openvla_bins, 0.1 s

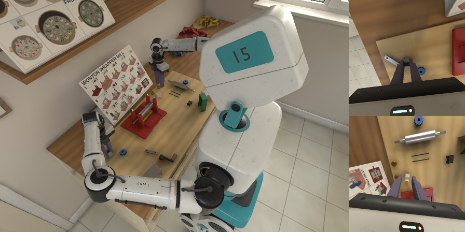R -90 -200 1212, 0 64 76, 65 58 -49, 34. L -333 181 984, 0 64 76, 58 -62 52, 18. Base. Camera 1773, 0 -64 -77

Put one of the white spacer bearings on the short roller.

129 129 132 128 128 129 69 128 128 128 128 128 128 19 128 128 128
